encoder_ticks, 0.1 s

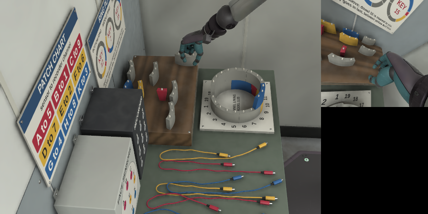R joints 6 36 -5 102 -34 1 48, 624 -86 93, 9 7 -99, 93 -36 6, 14, tips 16 27 124, 15 68 126, 7 43 74, -10 41 66, -21 40 59. Torso joints 704. Base. Camera 522 1101 1064, 13 -69 -71, -99 -12 -7
2117,2459,1994,3212,1663,2061,2591,14,16,27,124,15,68,126,7,43,74,-10,41,66,-21,40,59,704,0,0,2048

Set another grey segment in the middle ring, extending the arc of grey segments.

2224,2530,2148,3066,1596,2168,2459,13,16,27,124,15,68,126,6,43,74,-10,41,66,-21,40,59,704,0,0,2048
